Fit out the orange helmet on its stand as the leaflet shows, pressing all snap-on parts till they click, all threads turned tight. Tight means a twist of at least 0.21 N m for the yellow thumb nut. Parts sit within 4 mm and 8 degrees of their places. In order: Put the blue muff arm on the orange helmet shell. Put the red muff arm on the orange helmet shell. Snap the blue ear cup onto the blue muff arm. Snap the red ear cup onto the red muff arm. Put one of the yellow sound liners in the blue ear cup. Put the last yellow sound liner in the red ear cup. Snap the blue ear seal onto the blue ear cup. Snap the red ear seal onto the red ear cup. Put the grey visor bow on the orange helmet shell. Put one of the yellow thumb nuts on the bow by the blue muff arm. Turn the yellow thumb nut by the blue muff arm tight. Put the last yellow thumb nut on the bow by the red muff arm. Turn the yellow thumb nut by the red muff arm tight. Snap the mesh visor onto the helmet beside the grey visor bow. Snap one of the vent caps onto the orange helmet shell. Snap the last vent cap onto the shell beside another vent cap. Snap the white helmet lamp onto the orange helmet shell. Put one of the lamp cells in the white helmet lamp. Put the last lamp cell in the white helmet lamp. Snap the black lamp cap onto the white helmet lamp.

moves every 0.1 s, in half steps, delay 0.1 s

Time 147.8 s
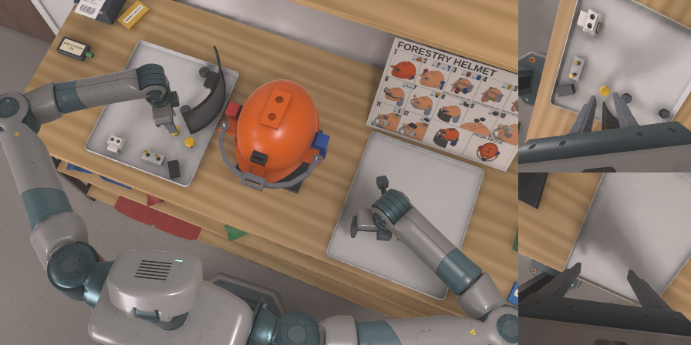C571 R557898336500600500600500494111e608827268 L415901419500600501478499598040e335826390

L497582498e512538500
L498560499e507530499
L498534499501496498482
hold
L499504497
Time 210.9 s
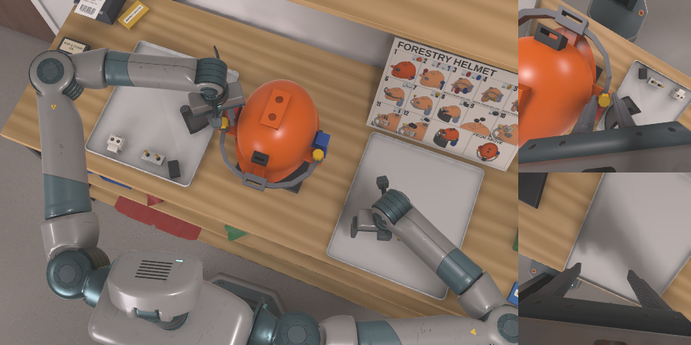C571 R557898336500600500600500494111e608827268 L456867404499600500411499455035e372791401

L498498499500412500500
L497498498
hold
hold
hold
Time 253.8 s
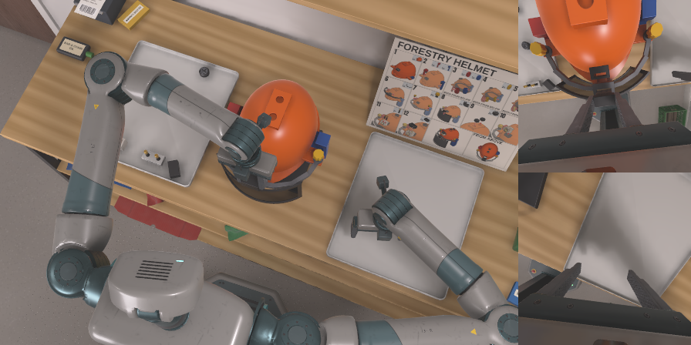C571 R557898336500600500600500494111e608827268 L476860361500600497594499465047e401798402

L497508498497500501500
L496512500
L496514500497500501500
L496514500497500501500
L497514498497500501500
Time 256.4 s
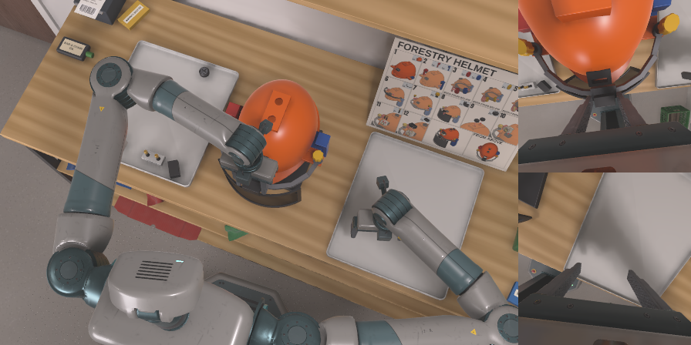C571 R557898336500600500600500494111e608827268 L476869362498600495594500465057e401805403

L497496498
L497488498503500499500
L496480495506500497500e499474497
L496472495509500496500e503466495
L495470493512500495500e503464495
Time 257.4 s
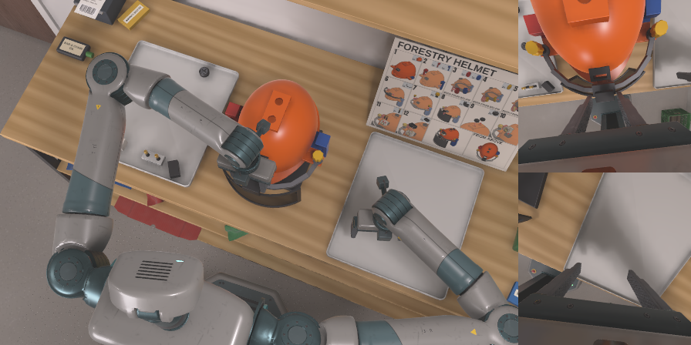C571 R557898336500600500600500494111e608827268 L476864361500600501594500465057e402799402

L498498499500500500467
L497498498
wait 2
L497500498
L498506496
L498510496
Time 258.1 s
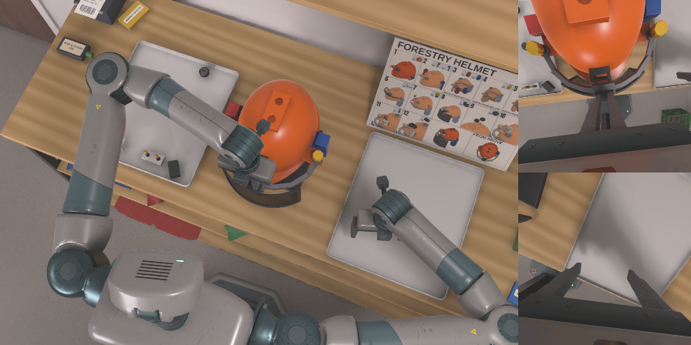C571 R557898336500600500600500494111e608827268 L476864361500600501594500465016e402799402

L497512494
L497512494
L496514495
L497514498
L497514498
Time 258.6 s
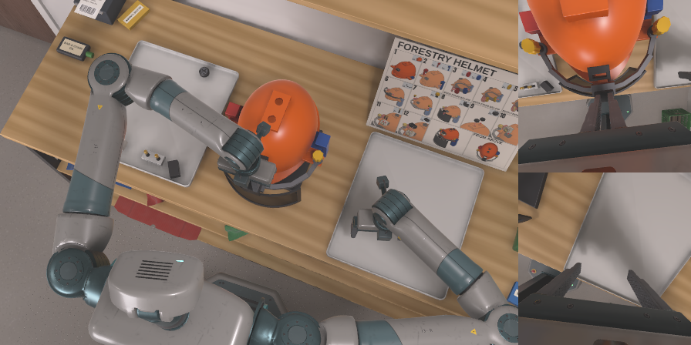C571 R557898336500600500600500494111e608827268 L476866360500600501594500465016e402800402

L497518498
L497522498
L498524499
L498524499
hold
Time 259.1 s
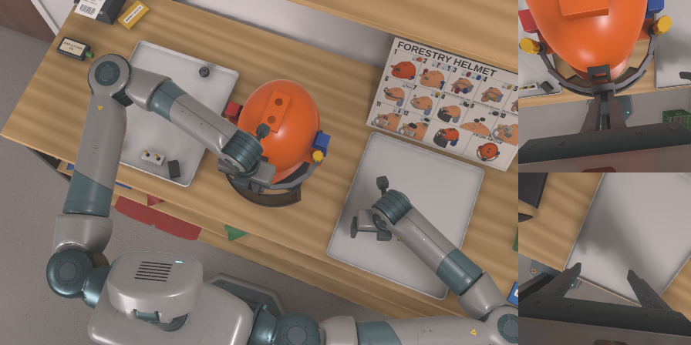C571 R557898335500600500600500494111e608827268 L476867360500600502594500465016e402801402

hold
L497498498
L497476498496498500500
L496452500
L490432506497492498500
L467424525495478497500
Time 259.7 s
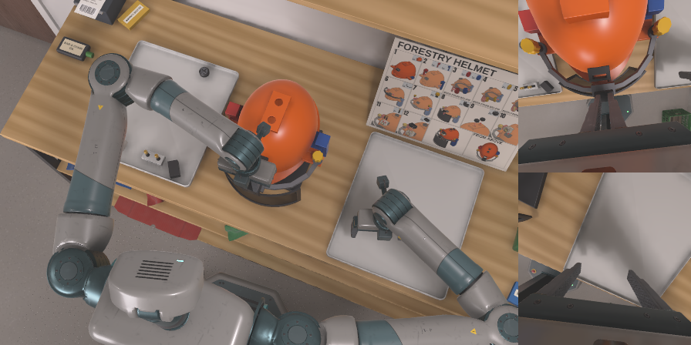C571 R557898336500600500600500494111e608827268 L476864361500600500594500465016e401798402

L444430551491460495528
L417448582488446493500
L397470600486436492500
L386502608487432495500e334526493
L383530609489432499500e342538487
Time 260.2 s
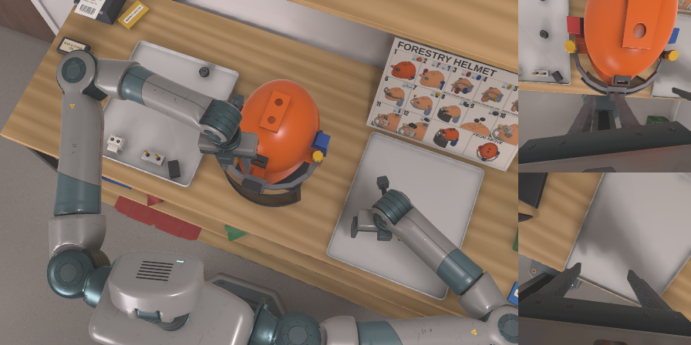C571 R557898336500600500600500494111e608827268 L463853373505600495600495495044e376797402

L390558610494436503500e367544483
L398578612499440506500
L407590615502446508500
L415598617507452508500
L422602621507458508500
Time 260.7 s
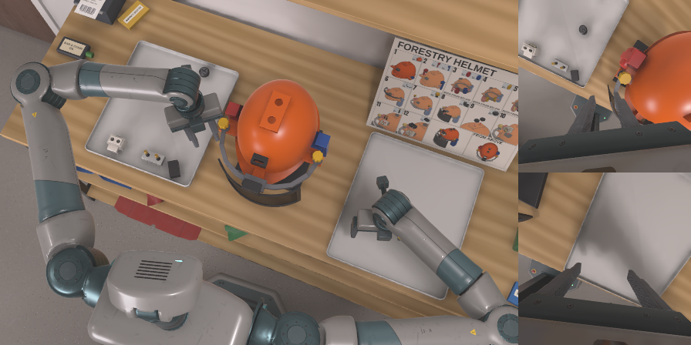C571 R557898336500600500600500494111e608827267 L443866395506600493593497535044e353807398

L428604623509462508500
L434604626508468507500
L438604626508470507500e479548493
L443602622506474506500e489542496
L447598615507478504500
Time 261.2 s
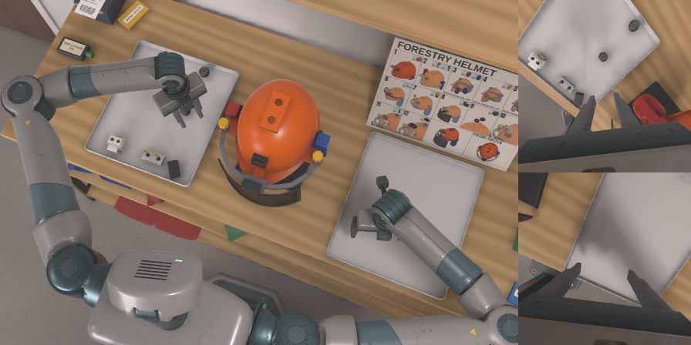C571 R557898336500600500600500494111e608827268 L429886419502600497582500557044e346817396

L455586601505484503500
L463570585506490501500
L476546555
hold
L496508511
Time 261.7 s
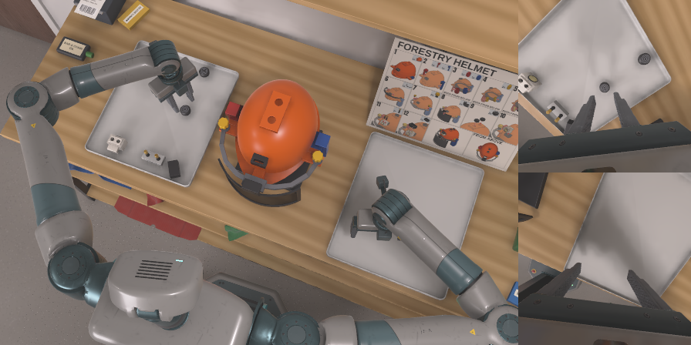C571 R557898336500600500600500494111e608827268 L421901436500600500577500564044e346822396

hold
hold
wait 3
L501498498
hold
L501498498
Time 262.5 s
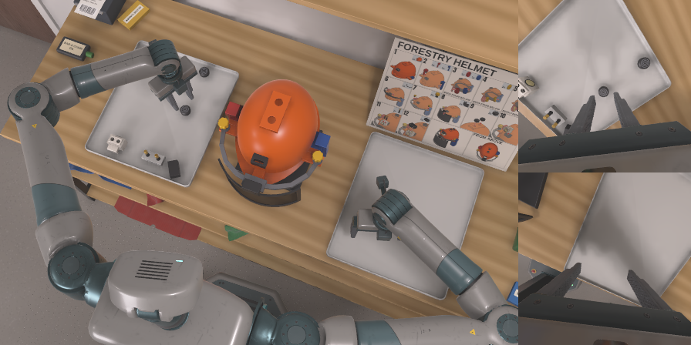C571 R557898336500600500600500494111e608827268 L422901437500600501577499564044e347823396

hold
hold
L498530496500472500500
L496562495500450500500
L496584495498450499500
L495582497
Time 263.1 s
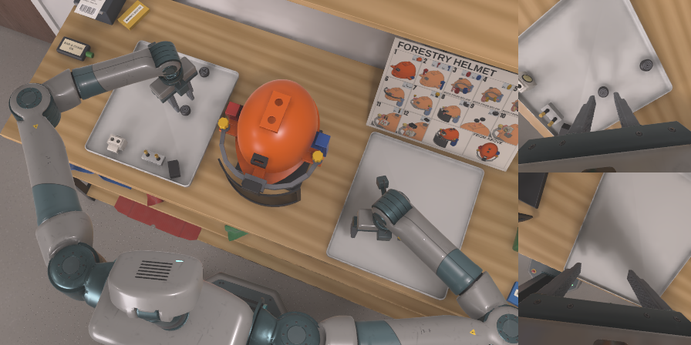C571 R557898336500600500600500494111e608827268 L422907437500600501566499575044e347827396

L498560499500484500500
L499534497500494500483
L499514497
L499504497
L498502499500500500493
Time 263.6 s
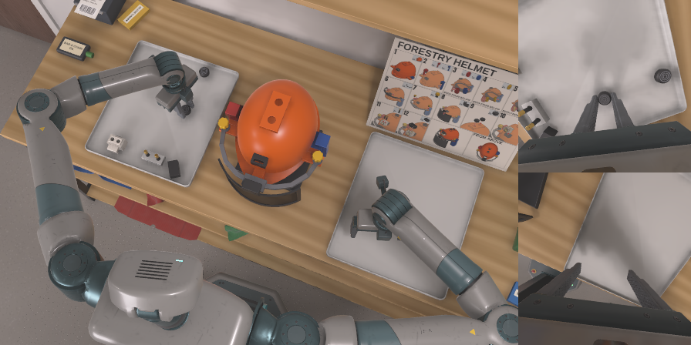C571 R557898336500600500600500494111e608827268 L421916437500600500558500581031e348831396

hold
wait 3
L498480499
L499456497
L511426493501498498500e500462504
L523404483501494498500e503450506
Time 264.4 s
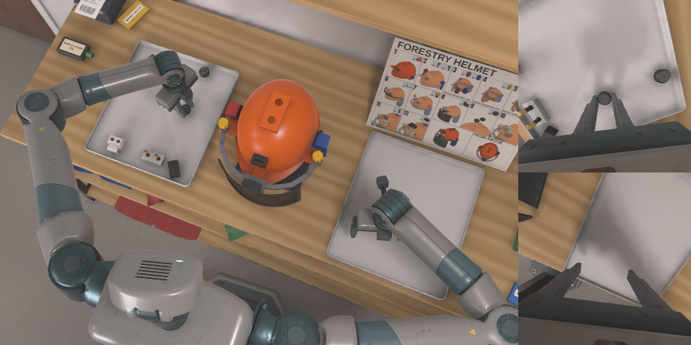C571 R557898336500600500600500494111e608827268 L421913437500600500558500581030e347828396

L543382473499490497500
L556366465500488496500
L567354462498488495500
L571350460498486495500
L573346461498486495500e551426515
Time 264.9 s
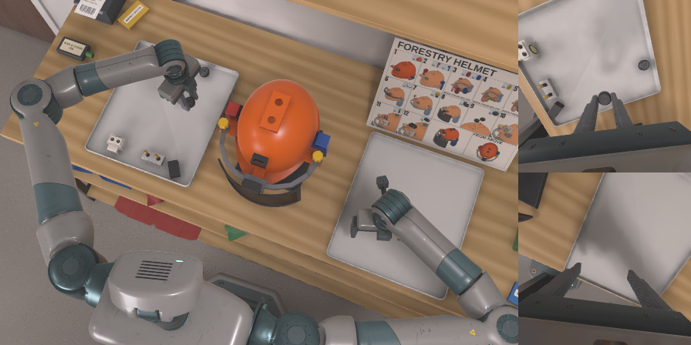C571 R557898336500600500600500494111e608828268 L431889432503600501553498585030e351817398

L574346459498486495500e557420514
L575346460498486495500
L577348461499486497500
L581352463499486497500
L589358461501486498500
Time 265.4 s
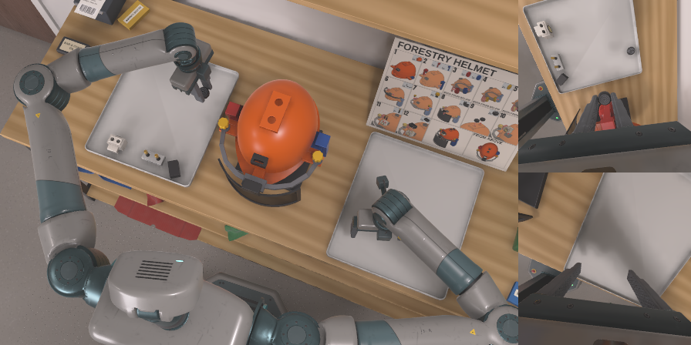C571 R557898336500600500600500494111e608827268 L446860425506600501544497590030e362801400

L600370458503488499500e603418501
L614386452504490500500e617420497
L628410448505492503500e633428492
L639432445507492504500
L640458444
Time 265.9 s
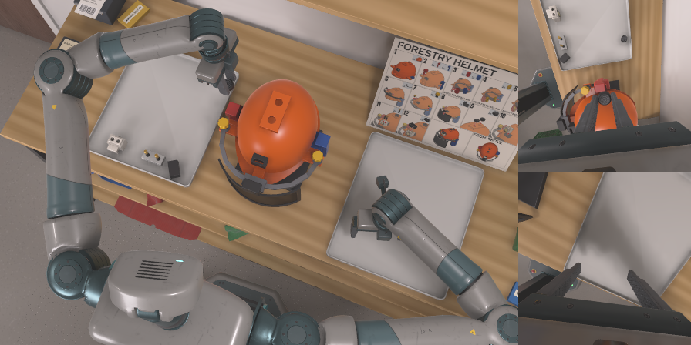C571 R557898336500600500600500494111e608827268 L467837417505600503537495593030e385787400

L632480446505496503500
L611506455506498501500
L586522466504500500500
L553524479
L526516490
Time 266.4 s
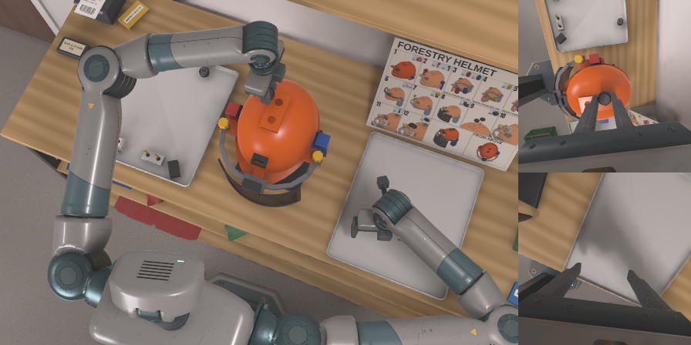C571 R557898336500600500600500494111e608827268 L491836408502600506535493593030e406785398

L507506495
hold
hold
hold
hold
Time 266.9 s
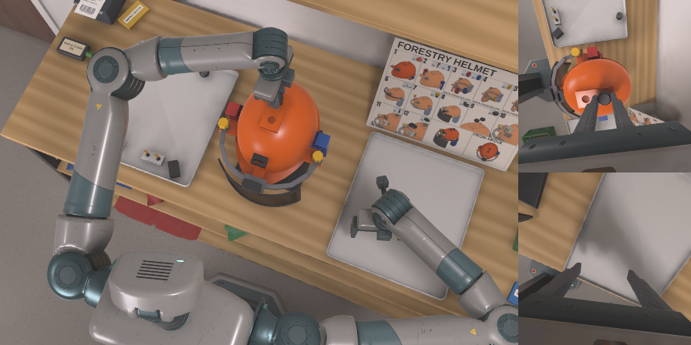C571 R557898336500600500600500494111e608827268 L493837408503600506535493593030e407785398

hold
hold
L494498499
hold
hold
hold
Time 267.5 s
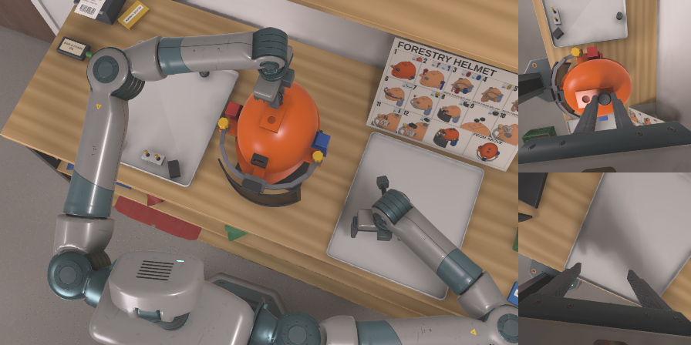C571 R557898336500600500600500494111e608827268 L493837408503600506536493593030e407785398

hold
L499500497500500500490
L504504498e511498497
L505506496502500501500
L504508498
L501508498
L498510499500500500500
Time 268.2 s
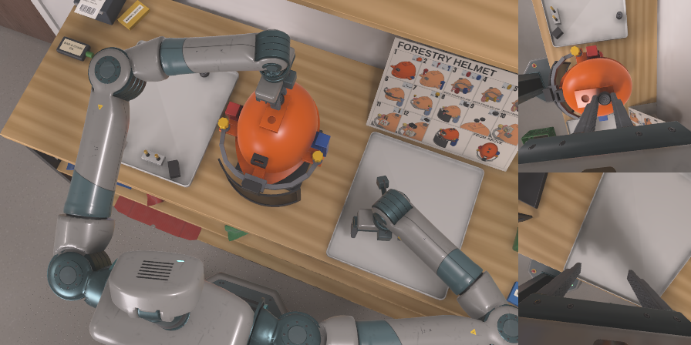C571 R557898336500600500600500494111e608827268 L494839407502600507536493593030e408785398

L497510498
L496510500
L497510501
L498508503497500501500
L499506506495500502500
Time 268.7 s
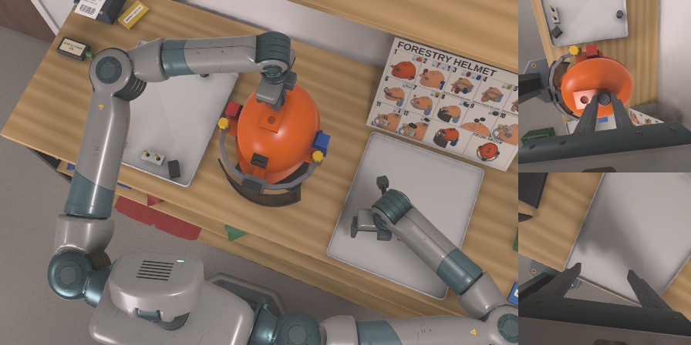C571 R557898336500600500600500494111e608827268 L494841408502600506536493593030e408786398

L498506508492500502500
L500506509492500502500
L500506509492500502500
L499506506493500501500
L498506503
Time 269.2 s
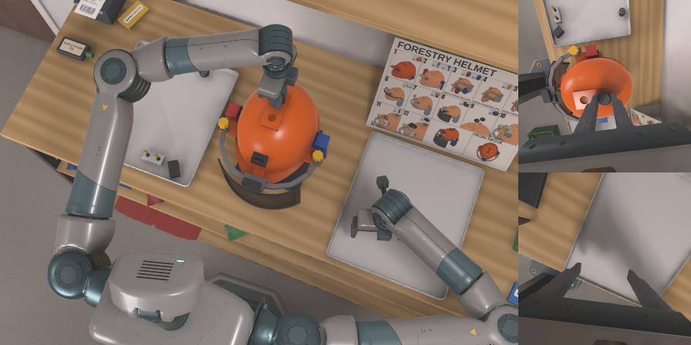C571 R557898336500600500600500494111e608827268 L494842409501600501536499593030e410788398

L497508501
L496512500
L496516500
L496518500
L496520500
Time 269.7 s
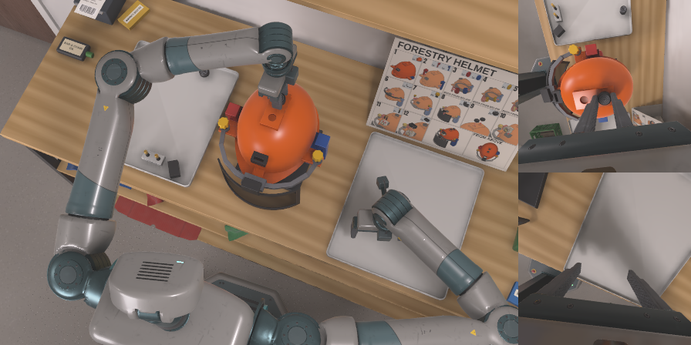C571 R557898335500600500600500494111e608827268 L495843409501600500536500593030e410789398

hold
hold
L496508500
L496500500499500502510
L496498500
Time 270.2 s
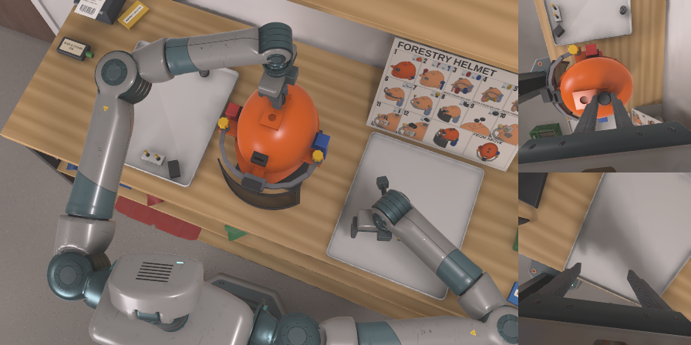C571 R557898336500600500600500494111e608827268 L494843410501600500536500593040e410790398

hold
hold
hold
hold
hold
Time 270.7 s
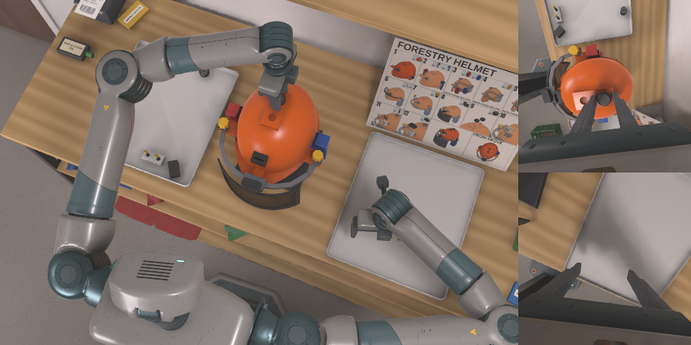C571 R557898336500600500600500494111e608827268 L494843410501600499536500593040e410789398

L498498499
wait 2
L496474500501496498500
L491452504501490498500
L472440525501474498500e485466494
L447448548498454499504e466472499
L421476575497438498500e440488508
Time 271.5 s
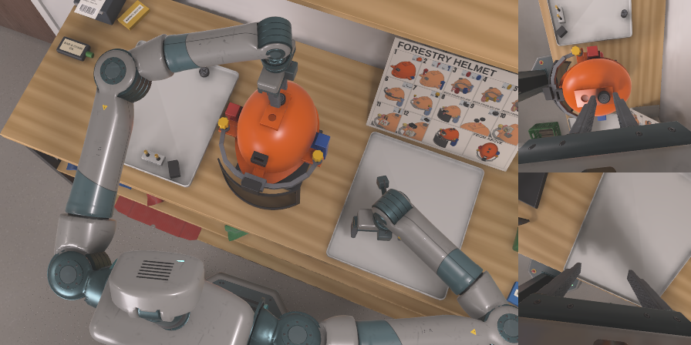C571 R557898336500600500600500494111e608827268 L493836412501600500529500596040e408785398

L400508591497428498500
L393548600497426498500
L391578599498430499500
L397604593498438499500
L401618589499444502500e432566519
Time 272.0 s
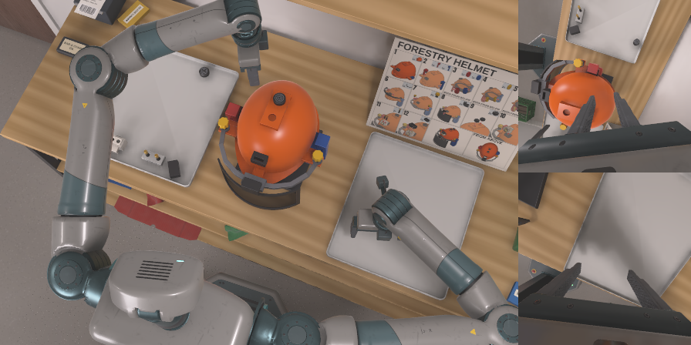C571 R557898336500600500600500494111e608827268 L474842429503600498483502598044e392791401

L405626587501450503500e437570515
L406630585501454503500e451566514
L409632584501460503500
L410634587502464504500
L411632588502468504500
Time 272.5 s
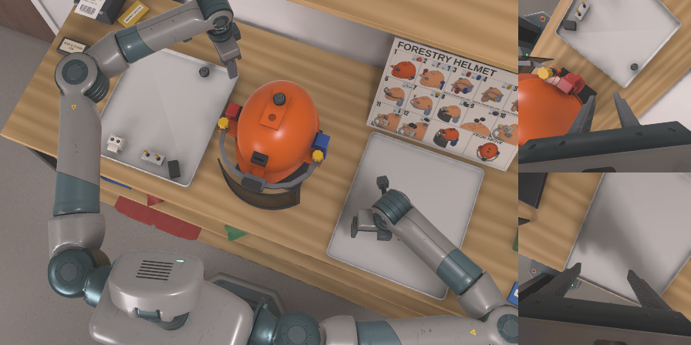C571 R557898336500600500600500494111e608827267 L456867446502600498452502588044e381804404

L414632587503472502500
L417628586503478502500
L419622583503482502500e502566501
L429606573
L441586559
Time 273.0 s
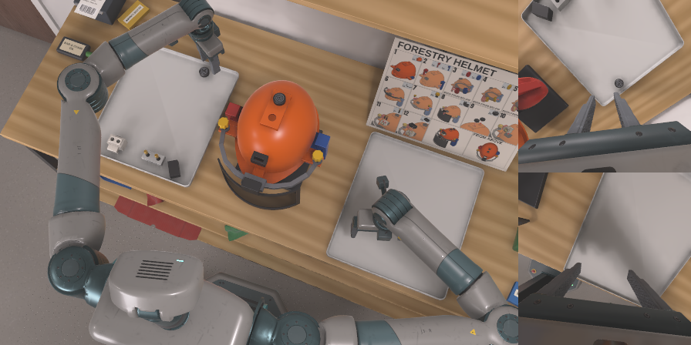C571 R557898336500600500600500494111e608827267 L440892463500600499438501578044e379817404

L462556538
hold
hold
hold
hold
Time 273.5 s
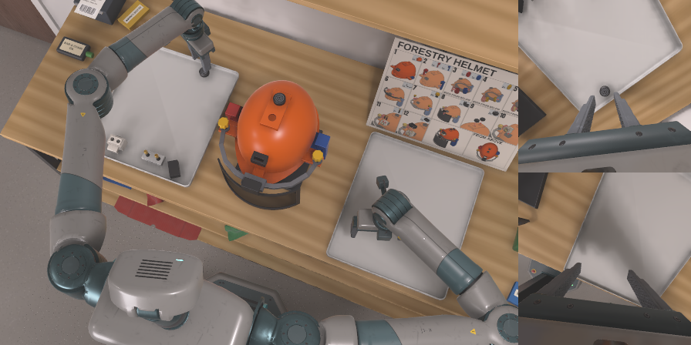C571 R557898336500600500600500494111e608827267 L434901469500600500437500577044e380822404

hold
L496532500500472500500
L495564502500448500500
L495586502500448500500
L496582502501466498500
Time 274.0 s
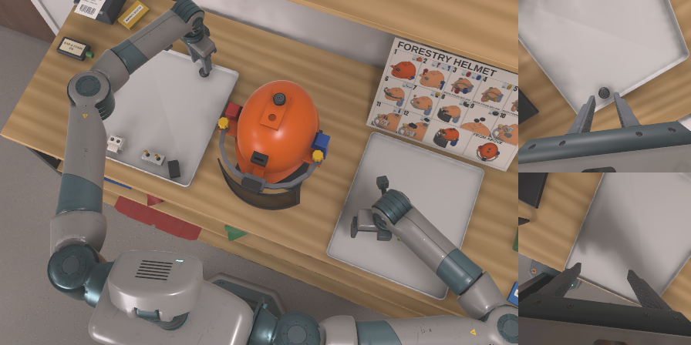C571 R557898336500600500600500494111e608827267 L434909470500600500423500564044e381826404

L498558499
L498534499501496498482
hold
hold
hold
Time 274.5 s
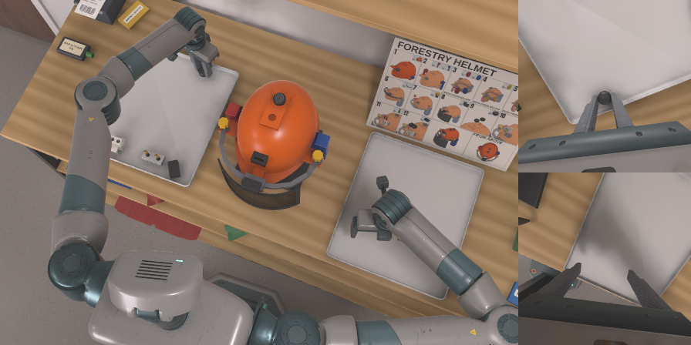C571 R557898335500600500600500494111e608827267 L434916470500600500420500559030e382831403

L497504498500500500493
L497504498500500500504
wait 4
L497482498
L498460495
L507430483500502500500e486458504
L517408466498506499500e481444505
